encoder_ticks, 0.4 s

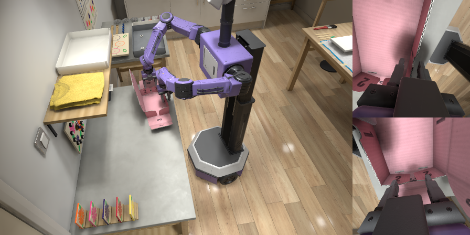R joints 107 57 58 113 -65 -83 -12, 459 -242 80, 2 0 -100, 100 -2 2, 67. L joints 97 -2 67 90 -60 -79 21, 390 -99 50, 0 0 -100, -100 1 0, 34. Torso joints 745. Base. Camera 616 1045 1150, -16 -65 -74, -95 30 -6
3269,2702,2706,3338,1305,1106,1917,67,3153,2027,2810,3075,1365,1150,2288,34,745,0,0,2048

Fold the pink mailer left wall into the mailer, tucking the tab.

3254,2690,2704,3315,1313,1112,1900,68,3165,2030,2818,3072,1387,1137,2289,34,745,0,0,2048
